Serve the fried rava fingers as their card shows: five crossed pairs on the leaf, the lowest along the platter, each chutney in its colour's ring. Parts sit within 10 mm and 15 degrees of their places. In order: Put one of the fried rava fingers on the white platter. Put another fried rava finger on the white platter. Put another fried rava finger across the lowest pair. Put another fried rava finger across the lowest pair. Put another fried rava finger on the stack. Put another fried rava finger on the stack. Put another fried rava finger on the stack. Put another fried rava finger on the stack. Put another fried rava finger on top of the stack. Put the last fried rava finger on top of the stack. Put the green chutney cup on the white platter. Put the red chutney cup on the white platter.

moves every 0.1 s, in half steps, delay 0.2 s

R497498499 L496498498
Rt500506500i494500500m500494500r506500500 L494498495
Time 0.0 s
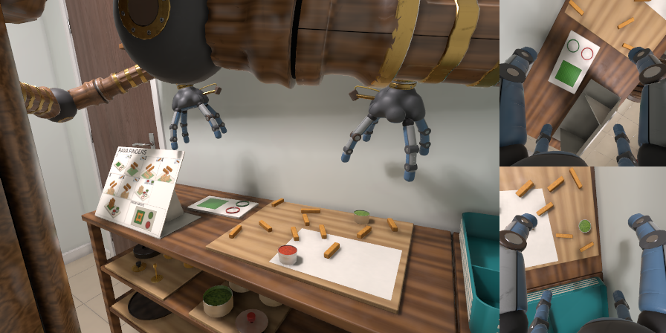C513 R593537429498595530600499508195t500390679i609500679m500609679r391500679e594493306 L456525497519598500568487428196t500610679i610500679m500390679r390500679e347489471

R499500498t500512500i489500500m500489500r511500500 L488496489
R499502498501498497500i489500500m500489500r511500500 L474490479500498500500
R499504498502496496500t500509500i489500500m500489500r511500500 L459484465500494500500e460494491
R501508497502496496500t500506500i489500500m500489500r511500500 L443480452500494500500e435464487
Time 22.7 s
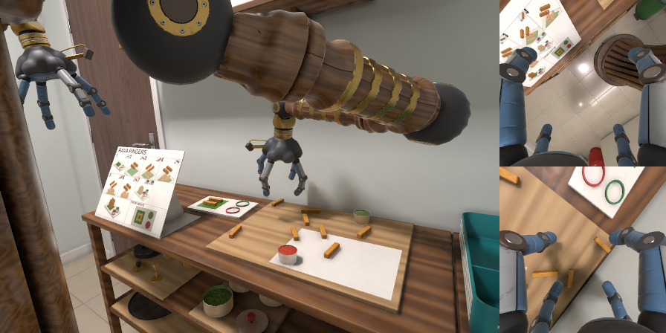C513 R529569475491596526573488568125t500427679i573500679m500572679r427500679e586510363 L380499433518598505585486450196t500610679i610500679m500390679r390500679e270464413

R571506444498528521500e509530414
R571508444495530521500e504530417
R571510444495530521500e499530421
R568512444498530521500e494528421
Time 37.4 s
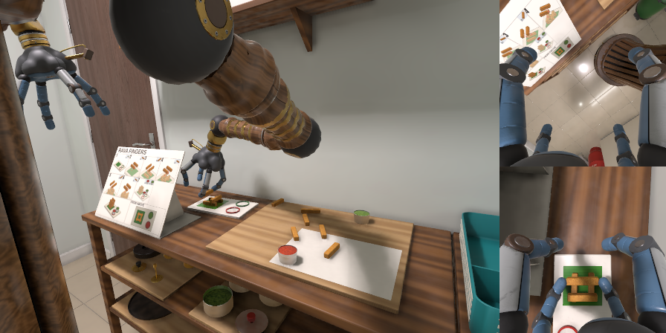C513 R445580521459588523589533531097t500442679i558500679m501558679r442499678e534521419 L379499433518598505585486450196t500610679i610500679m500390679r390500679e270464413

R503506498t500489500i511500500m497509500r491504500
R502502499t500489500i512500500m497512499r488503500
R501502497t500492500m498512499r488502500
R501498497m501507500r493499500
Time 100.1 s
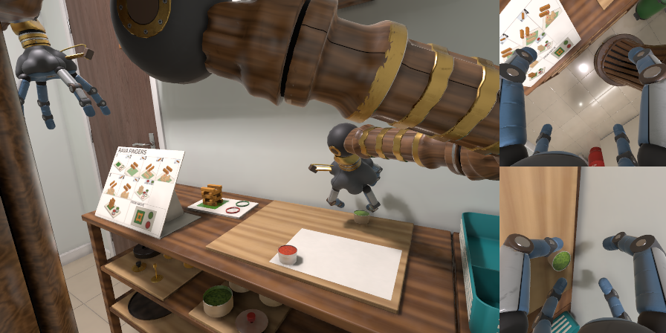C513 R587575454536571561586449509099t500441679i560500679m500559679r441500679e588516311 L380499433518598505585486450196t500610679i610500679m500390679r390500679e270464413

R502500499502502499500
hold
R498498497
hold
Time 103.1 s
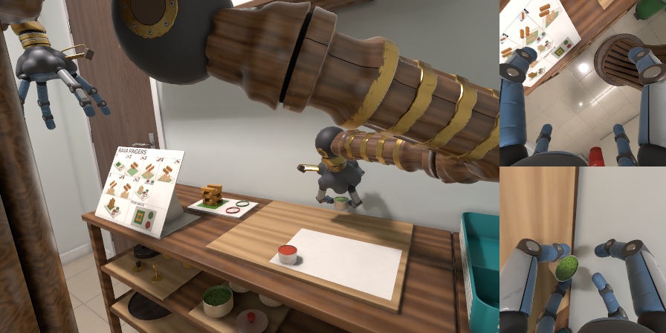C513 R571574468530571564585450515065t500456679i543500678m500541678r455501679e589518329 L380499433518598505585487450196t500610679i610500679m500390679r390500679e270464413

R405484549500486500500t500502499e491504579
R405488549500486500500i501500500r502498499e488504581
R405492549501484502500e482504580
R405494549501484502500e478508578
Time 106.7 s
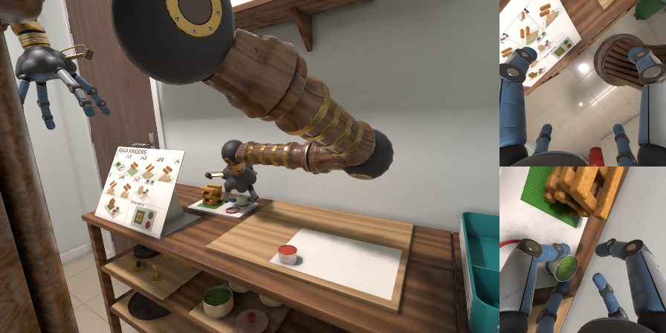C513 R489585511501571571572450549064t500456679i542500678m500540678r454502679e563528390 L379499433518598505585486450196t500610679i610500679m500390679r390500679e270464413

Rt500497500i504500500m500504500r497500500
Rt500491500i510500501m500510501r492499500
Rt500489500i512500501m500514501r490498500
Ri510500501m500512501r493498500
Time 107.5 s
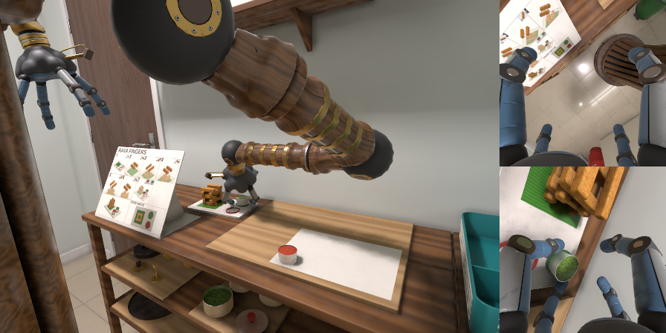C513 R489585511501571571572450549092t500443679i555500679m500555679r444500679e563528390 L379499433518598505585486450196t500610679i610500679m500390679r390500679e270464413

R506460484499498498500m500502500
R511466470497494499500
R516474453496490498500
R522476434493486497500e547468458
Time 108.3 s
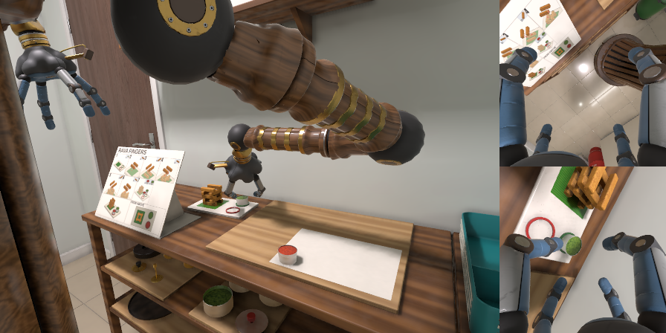C513 R494573494494574567564451560099t500441679i559500679m500559679r441500679e579516376 L379499433518598505585486450196t500610679i610500679m500390679r390500679e270464413

R531488401489478498500e548442425
R533492400488478496500e544440423
R530494399491478497500e539436422
R530498399489478498500
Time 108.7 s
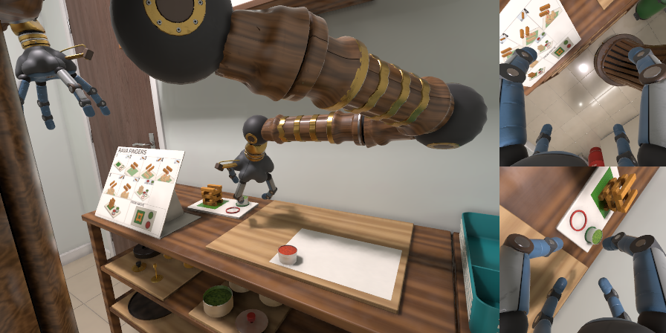C513 R500570472486579560551454572099t500441679i559500679m500559679r441500679e590504358 L380499433518598505585486450196t500610679i610500679m500390679r390500679e270464413

R531500401489478498500
R531502401489478498500
R530506399489478498500e517422425
R530508399491478497500e511420427
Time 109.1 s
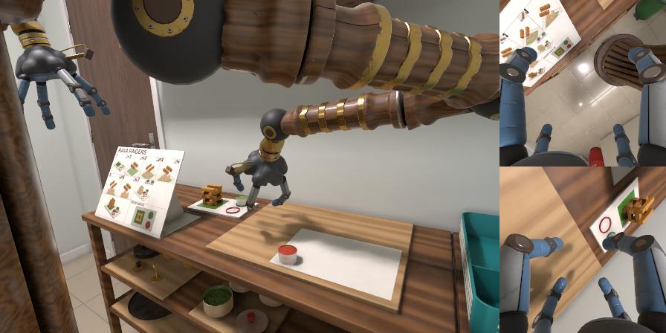C513 R507570450479583552538458582099t500441679i559500679m500559679r441500679e596491339 L380499433518598505585486450196t500610679i610500679m500390679r390500679e270464413

R531512401489478495500e507420432 Le502498503
R531514401488478496500e501420438
R530516399489478498500e495418443
R527518409492480498500e491424455
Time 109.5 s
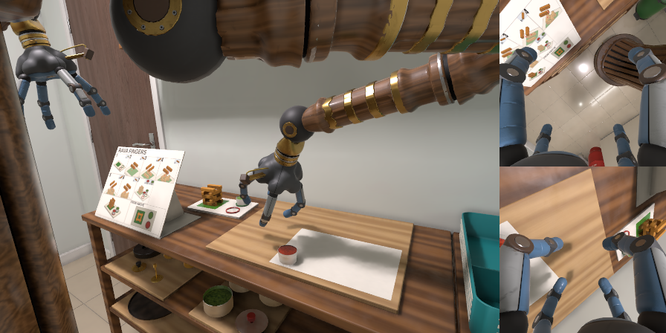C513 R513572428474587543522463590099t500441679i559500679m500559679r441500679e597474322 L380499433518598505585486450196t500610679i610500679m500390679r390500679e270464413

R521518425492484498500
R517516447493488497500
R511514466494492499500
R506508481
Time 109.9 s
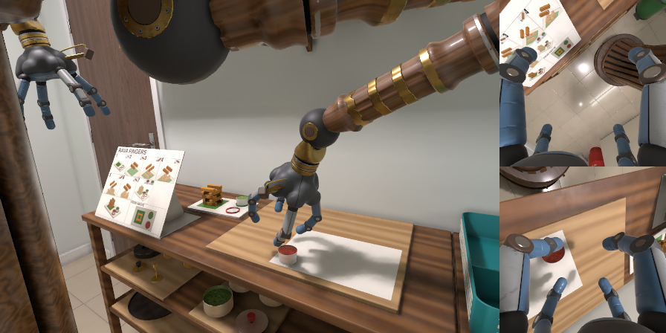C513 R518576409470589534509467594099t500441679i559500679m500559679r441500679e596462313 L380499433518598505585487450196t500610679i610500679m500390679r390500679e270464413

R503504491
hold
hold
hold
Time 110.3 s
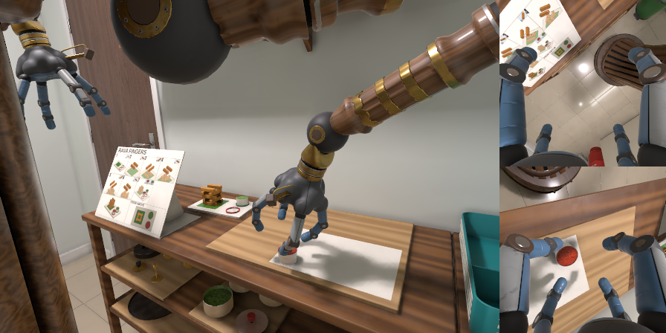C513 R520578406469590532507469595099t500441679i559500679m500559679r441500679e595461312 L380499433518598505585487450196t500610679i610500679m500390679r390500679e270464413

hold
hold
R497500499
hold
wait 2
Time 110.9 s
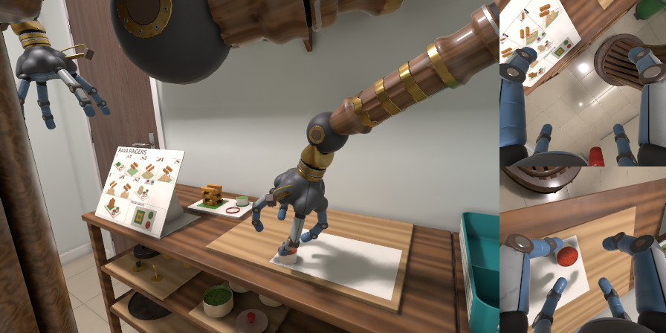C513 R519578406469590531507469595099t500441679i559500679m500559679r441500679e595461313 L380499433518598505585487450196t500610679i610500679m500390679r390500679e270464413

R490516510
R482532520t500503500i497500500m500497500r504500500
R486536515t500509500i491500500m500491500r509500500
R495530503t500513500i488500500m500488500r513500500
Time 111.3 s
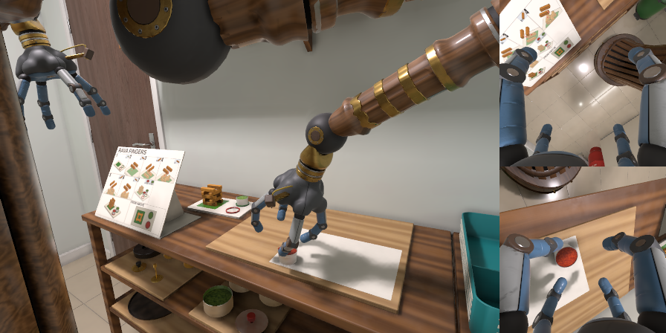C513 R518580408469590531507469595099t500441679i559500679m500559679r441500679e596467316 L380499433518598505585487450196t500610679i610500679m500390679r390500679e270464413

R501522497t500512500i488500500m500488500r512500500
R499514496t500503499i496500499m500495499r505500499
R499506498t500507498i490500497m500490497r511500497
Rt500510496i485500495m500485495r516499494
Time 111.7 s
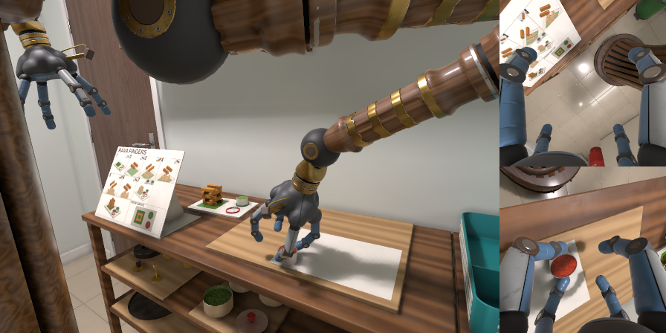C513 R517586409469590531507469595076t500453679i549500679m500548679r452500679e597473316 L380499433518598505585487450196t500610679i610500679m500390679r390500679e270464413

Rt500513496i483500495m500483495r518500494
Rt500512496i487500496m500487496r516497495
R499496498i495500499m500495499r512493497
R496480505500502500500t500506499i503500502m500503502r506490499
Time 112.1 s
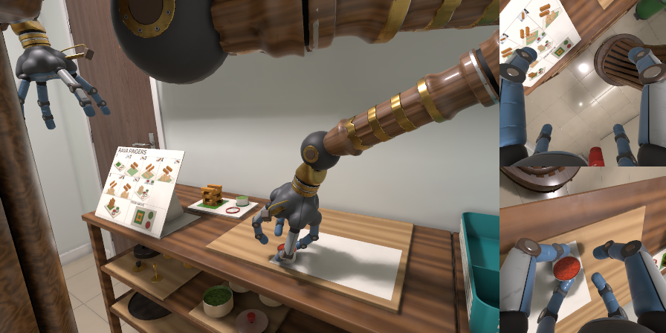C513 R517587409469590531507469595055t500458678i533500674m500532674r461506677e597474316 L380499433518598505585487450196t500610679i610500679m500390679r390500679e270464413

R491464516500506500500t500504499i507500503m500507503r502489499
R484460533500512500500t500502500i509500503m500509503r501490500
R477464552502516499500t500502499i508500502m500508502r501493499e505520545
R469472572502524499500i507500502m500507502r502495500e502544569
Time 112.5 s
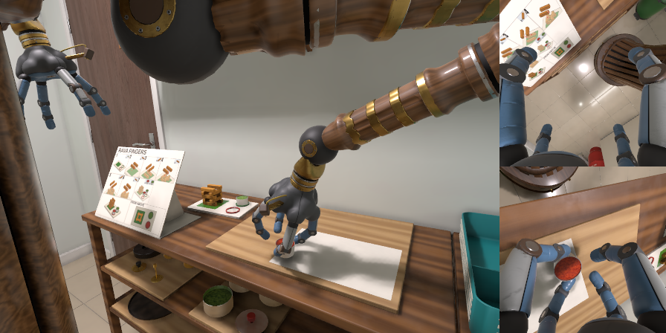C513 R516582412470590532510469595057t500457678i534500675m500533676r459504678e597473319 L380499433518598505585487450196t500610679i610500679m500390679r390500679e270464413

R462480587500530500500t500502500r502497500
R460482593500532500500i504500501m500504501
R460482593502532499500i501500501m500501501r504497499
R461484592502532499500t500502499i501500500m500501500r503498498e476554614
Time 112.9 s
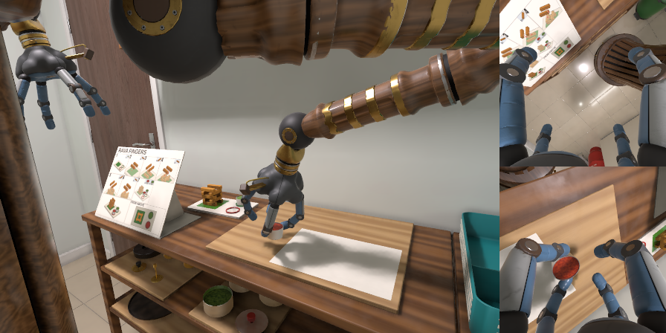C513 R509577429477590537528470591066t500455679i541500678m500541678r456501679e597485337 L380499433518598505585487450196t500610679i610500679m500390679r390500679e270464413

R461488592502532499500i501500500m500501500r503498499e470546615
R460492590502532499500t500501499i501500500r502498499e462546614
R460496590502532499500e457544610
R460500590502532499500t500504499i498500500m500498500r506498499e450536610
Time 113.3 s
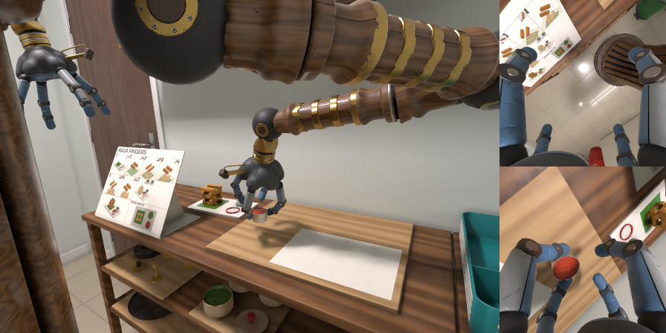C513 R501574450487590541549470582067t500455679i543500678m500542678r456501679e591496361 L380499433518598505585487450196t500610679i610500679m500390679r390500679e270464413

R462502589502532499500t500506498i494500498m500494498r509498497e444528606
R462506589502530499500t500507498i493500498m500493498r510498497
R462510589503530498500t500506498i496500498m500496498r508497497
R462514589503532498500t500504499i501500501m500501501r504495499e427528592
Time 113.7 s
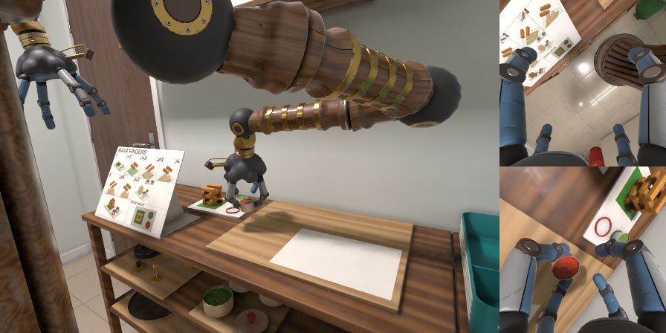C513 R493574471497590543568470567064t500456679i540500677m500539677r457502679e579503384 L380499433518598505585487450196t500610679i610500679m500390679r390500679e270464413

R464514585502532499500t500502499i504500501m500504501r502495499e425520585
R469516572502526499500i505500502m500505502r501495500e434520567
R478518556502520499500t500501500i504500501r502496500e446518549
R486514536503514501500e464510532
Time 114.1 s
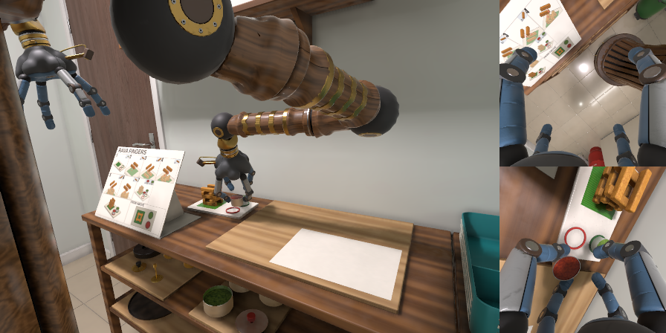C513 R485578490508590542581470550064t500456679i540500677m500539677r457502679e563508402 L379499433518598505585487450196t500610679i610500679m500390679r390500679e270464413

R492510520503508501500t500503499i499500500m500499500r505498498
R498504508i499500500m500499500
Rt500503499i500499500m500501500r504498499
R503498498i501500500r502497499
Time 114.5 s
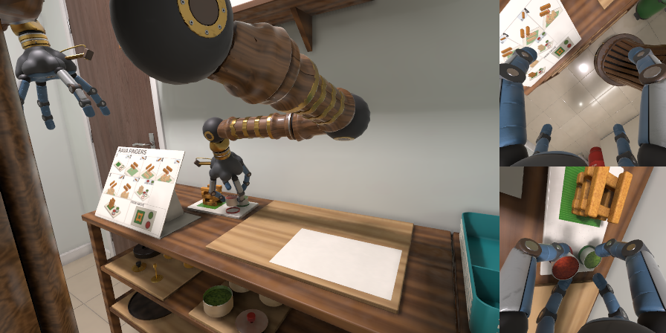C513 R482581498512590541586470542066t500455679i542500678m500541678r456501679e557509407 L379499433518598505585487450196t500610679i610500679m500390679r390500679e270464413

hold
Rr503497499
Rt500504499i498500500m500498500r506497499
Rt500505499i496500499m500496499r508497498
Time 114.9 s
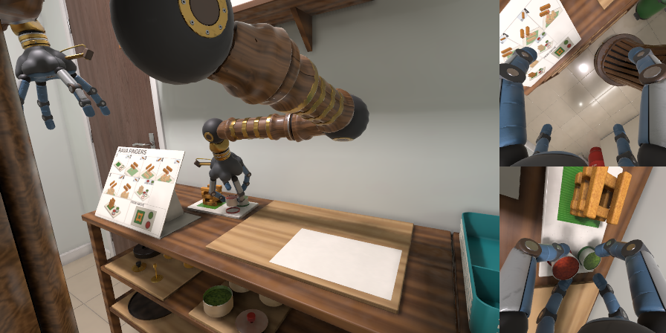C513 R482581498512590542586469542067t500455679i542500678m500542678r455501679e558509407 L379499433518598505585486450196t500610679i610500679m500390679r390500679e270464413

R503498498
Ri499500499m500498499r506497498
Rt500503499i502500500m500501500r504497499
Rt500502499i503500501m500503501r503497499
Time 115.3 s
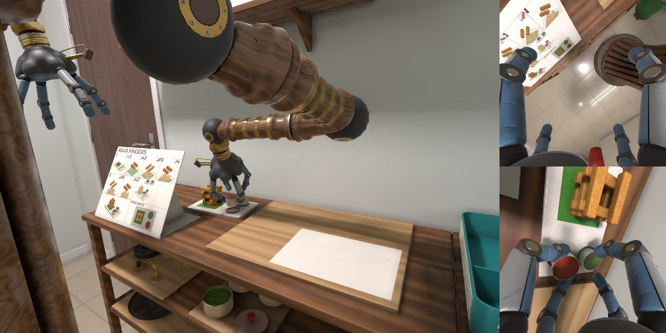C513 R482581498512590542586469542063t500456679i539500677m500539677r457501679e558509407 L379499433518598505585486450196t500610679i610500679m500390679r390500679e270464413

Rt500501499i503500501r502497499
R499506496i503500501m500503501
R500522493m500503501r502498500
R501528494t500503499i499500500m500499500r504498499
R501522497t500506498i495500498m500495498r508498497
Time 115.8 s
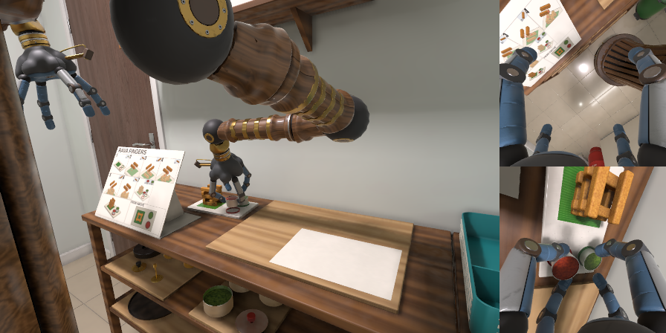C513 R482583497512590542586469542068t500455679i543500678m500542678r456501679e557511406 L379499433518598505585486450196t500610679i610500679m500390679r390500679e270464413

R501514497t500503499i497500499m500497499r505499498
R501508497t500499500i501500500m500501500r499500500
Rt500498500i504500501m500504501
R502500496t500497500i505500501m500505501r497499500
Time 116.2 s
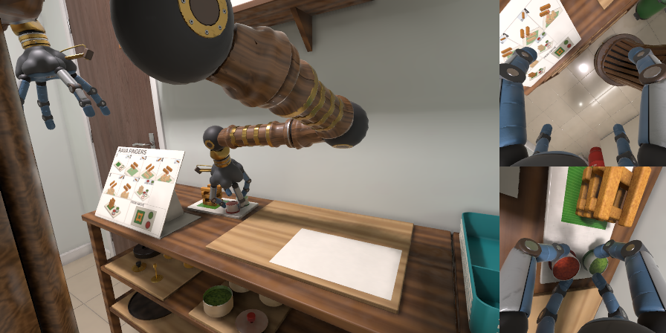C513 R482587497512590542586469542064t500456678i540500677m500539677r456502678e557513406 L379499433518598505585486450196t500610679i610500679m500390679r390500679e270464413

Rt500497500i505500500m500505500r497499500
Rt500497500i505500500m500504500r496499500
Rt500492500i509500500m500510500r491499500
Rt500492500i510500501m500511501r491499500
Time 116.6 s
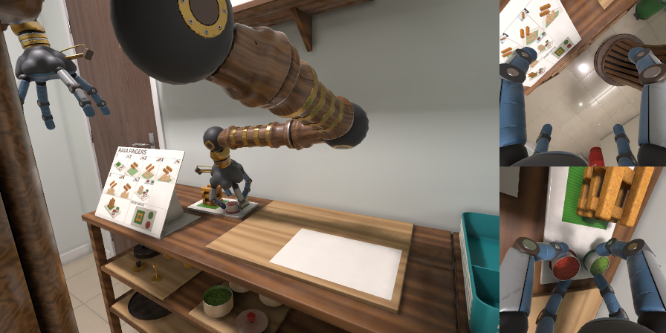C513 R482588497512590542586469542074t500452678i546500678m500545678r453501679e557514406 L379499433518598505585486450196t500610679i610500679m500390679r390500679e270464413

R502494499
R502480499i505500501e500484507
R501460497e502472511
R504438492e509468506
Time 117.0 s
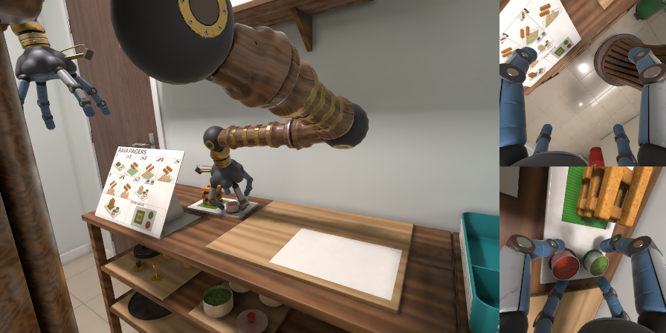C513 R482586497512590542586469542091t500444679i555500678m500555679r444500679e557512406 L379499433518598505585486450196t500610679i610500679m500390679r390500679e270464413

R510424486500500500500t500496500i504500500m500504500r496500500e514468500
R519422478t500491500i509500500m500510500r491500500e523466491
R523428467t500486500i514500500m500515500r486500500e530464484
R534424455t500483500i517500500m500518500r483500500e538462474
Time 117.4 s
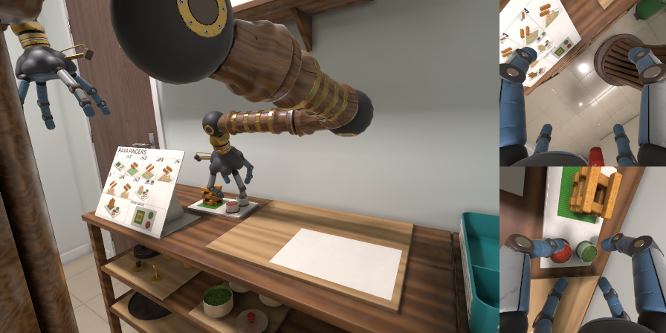C513 R484571495512590542585469542099t500440679i559500679m500559679r441500679e561505405 L379499433518598505585486450196t500610679i610500679m500390679r390500679e270464413

R539422447t500487500i514500500m500514500r486500500e544464465
R542444442t500492500i509500500e544476458
R542472442e538486457
R542490444e538494452
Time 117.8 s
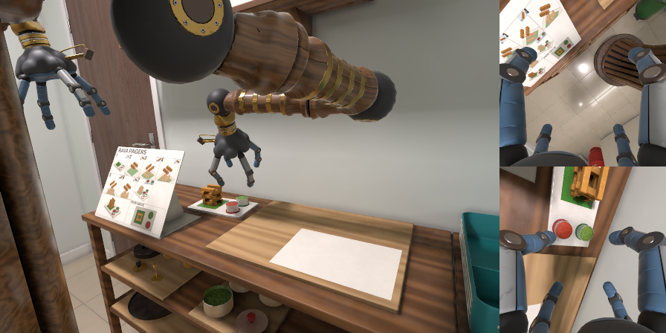C513 R491556484512590543585469542133t500424679i576500679m500576679r424500679e571498397 L379499433518598505585486450196t500610679i610500679m500390679r390500679e270464413

R542498444e537500448
R544500443e536502443
R542500442e534500443
R541500443
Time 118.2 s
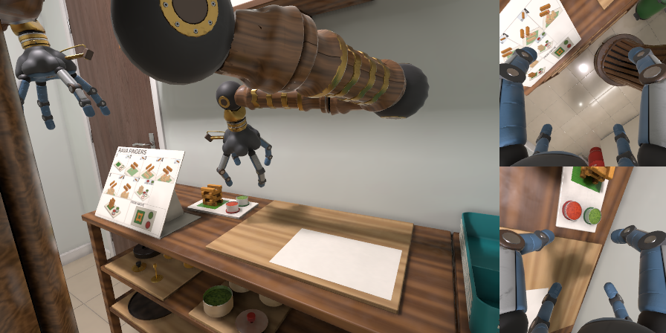C513 R501555472512590542585469542135t500423679i577500679m500577679r423500679e580497385 L379499433518598505585486450196t500610679i610500679m500390679r390500679e270464413

R540500446
R534500455
R527498465
R517498476
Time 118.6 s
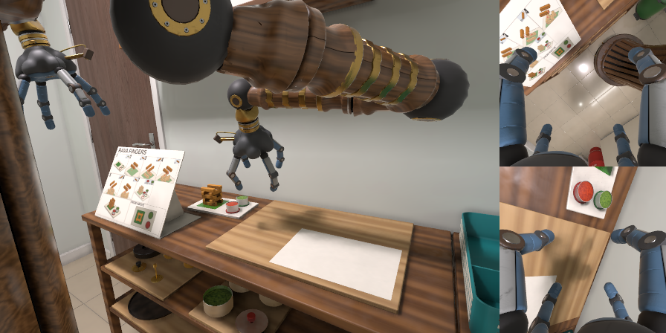C513 R509555460512590542585469542135t500423679i577500679m500577679r423500679e586498371 L380499433518598505585486450196t500610679i610500679m500390679r390500679e270464413

R510500486e506492488
R503500493
hold
hold
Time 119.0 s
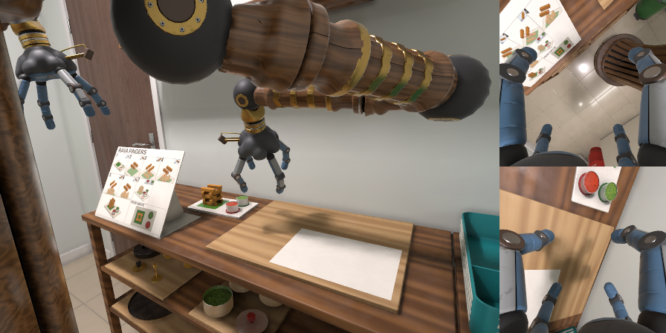C513 R511555457512590542585469542135t500423679i577500679m500577679r423500679e588497367 L380499433518598505585486450196t500610679i610500679m500390679r390500679e270464413

R501498497
hold
hold
hold
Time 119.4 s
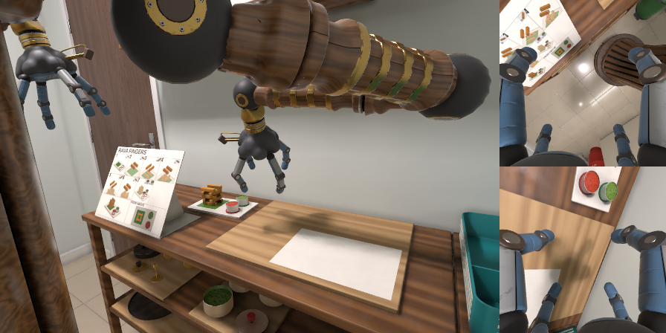C513 R511555457512590542585469542135t500423679i577500679m500577679r423500679e588497368 L380499433518598505585486450196t500610679i610500679m500390679r390500679e270464413

hold
hold
hold
hold
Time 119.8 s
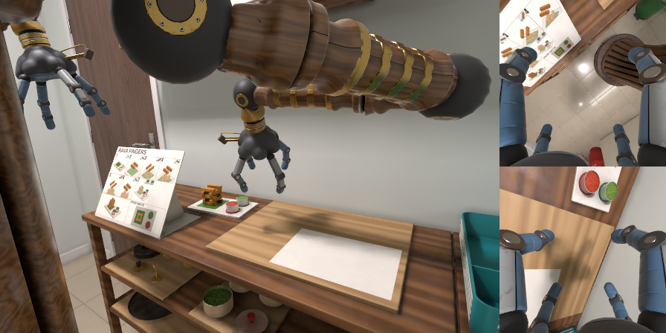C513 R511555457512590542585469542135t500423679i577500679m500577679r423500679e588497368 L380499433518598505585486450196t500610679i610500679m500390679r390500679e270464413

done
